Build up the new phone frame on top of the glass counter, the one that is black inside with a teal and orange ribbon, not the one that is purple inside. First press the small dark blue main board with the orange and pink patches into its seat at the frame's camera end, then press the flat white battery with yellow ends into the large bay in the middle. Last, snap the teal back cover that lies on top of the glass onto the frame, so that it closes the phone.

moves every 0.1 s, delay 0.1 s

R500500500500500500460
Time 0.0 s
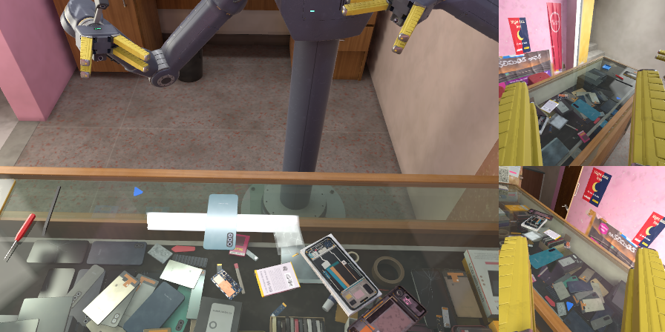C547 R428622447556507418421474444110e429684539 L563592439424507436436481574110e686625471

R501501498500500500460
R504503494501500500460
R507506488502499500500
R510508483502499500460
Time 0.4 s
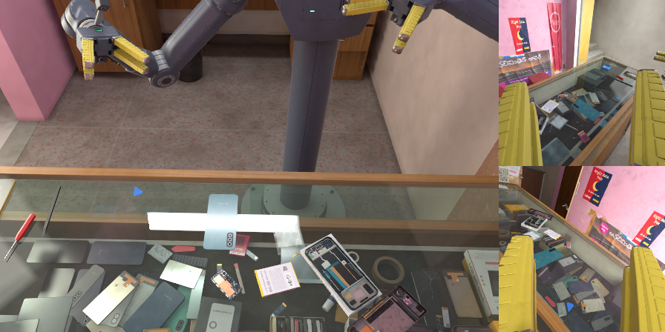C547 R429623445556508418421474444096e429684539 L563592439424507436436481574110e686625471

R514511477503499499461
R518514472504499499500
R521517466505499499500e503502481
R523519462506498500500e504502477
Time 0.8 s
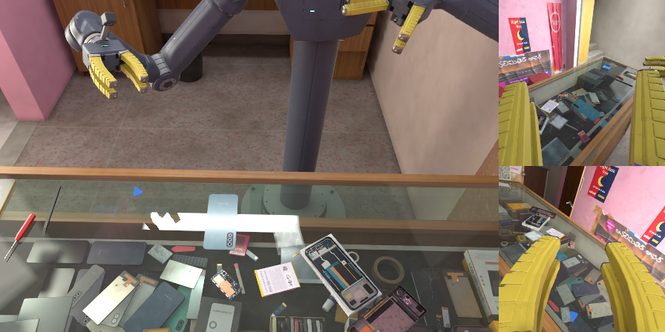C547 R436628434558511419422478441052e429685534 L563592439424507436436481574110e686625471

R525519460506498500500
R525519460506498499500
R525520461506499499500
R525520460506499499500e507500472
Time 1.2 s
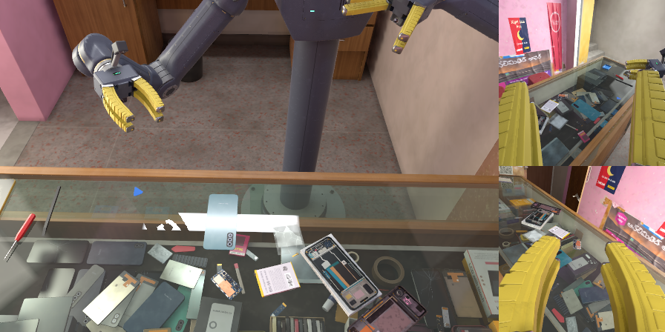C547 R448638414561519423424486436052e431685521 L563592439424507436436481574110e686625471

R525520460505498500500e509500470
R525520460505498500500e509498470
R525520460506499499500e509497469
R525519459506499499500e510496468
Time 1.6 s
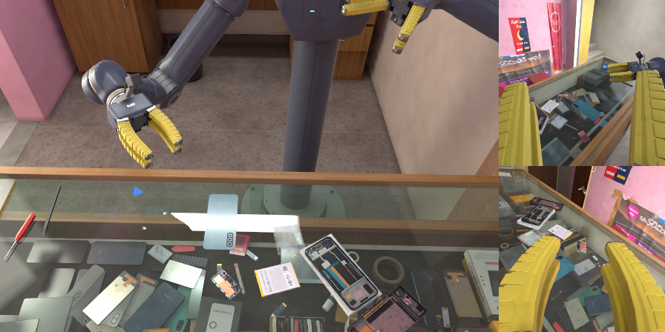C547 R458646399564523426426491433052e434684511 L563592439424507436436481574110e686625471

R523519461506499499500e511496469
R521517465505499500500e512496471
R518514471504499500500
R515512476503499500500
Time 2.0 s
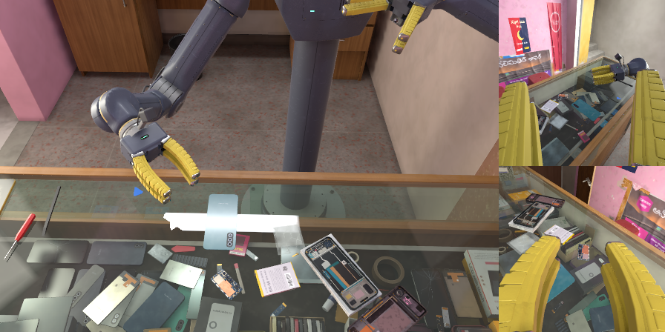C547 R468654382566529430428497431052e439682498 L563592439424507436436481574110e686625471

R511509482503499500500
R508506488
R504503493
hold
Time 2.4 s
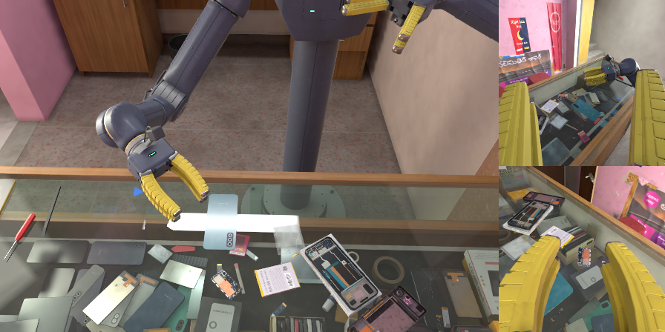C547 R473657375567531432429500430052e441681491 L563592439424507436436481574110e686625471

hold
hold
Re493496503
Re479488508
Re470481511
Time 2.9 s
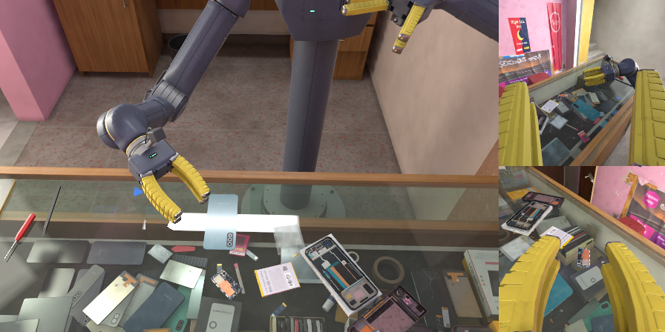C547 R473657375566531432429499430052e441680491 L563592439424507436436481574110e686625471

Re468477511
Re469475510
Re471473509
Re472471507
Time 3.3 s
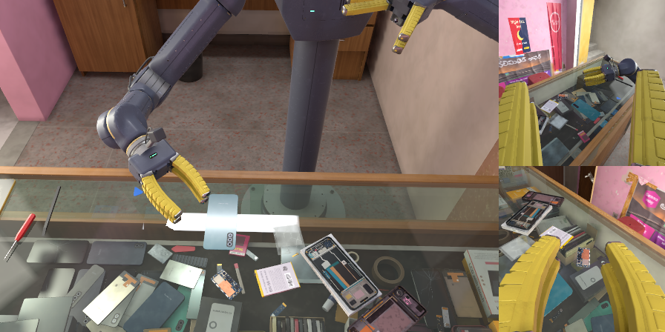C547 R473657375566531432428499430052e427671495 L563592439424507436436481574110e686625471

Re474469505
Re476469504
Re479468502
Re481468501
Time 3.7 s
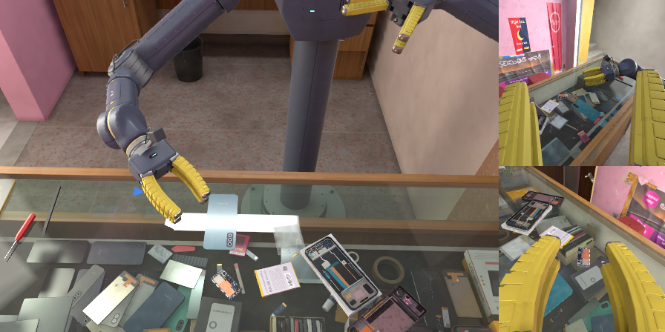C547 R473657375566531432428499430052e414654498 L563592439424507436436481574110e686625471

Re484469500
Re486470499
Re488471498
Re491473497
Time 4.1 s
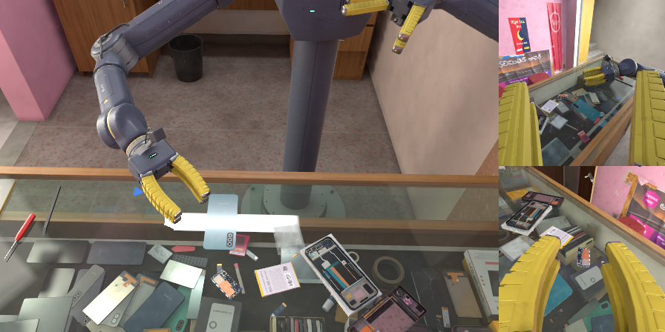C547 R473657375566531432428499430052e408644498 L563592439424507436436481574110e686625471

Re492476497
Re494478497
Re495479496
Re496481496
